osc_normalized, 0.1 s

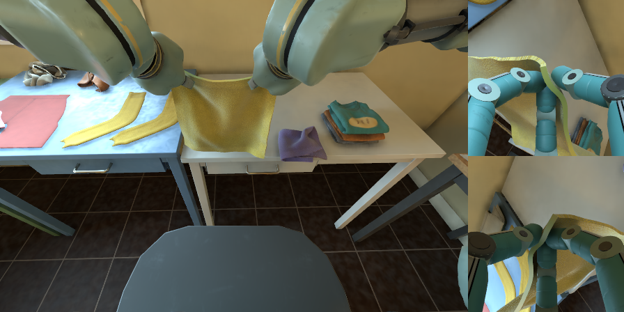R 505 -76 1100, 82 0 -57, -57 0 -82, 1, tips 0 -11 145, 5 6 144, -6 5 144. L 505 125 1100, 82 -1 -58, 58 0 82, 2, tips 0 14 145, 6 -4 143, -5 -3 142. Base. Head 0 49. Camera 103 0 1294, 66 0 -75, 0 -100 0

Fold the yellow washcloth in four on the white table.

[-0.003, -0.005, -0.015, 0.000, 0.000, 0.000, 1.00, 0.000, 0.000, 0.000, 0.000, 0.000, 0.000, 0.000, 0.000, 0.000, -0.003, -0.004, -0.016, 0.000, 0.000, 0.000, 1.00, 0.000, 0.000, 0.000, 0.000, 0.000, 0.000, 0.000, 0.000, 0.000, 0.000, 0.000, 0.000, 0.000, 0.000]
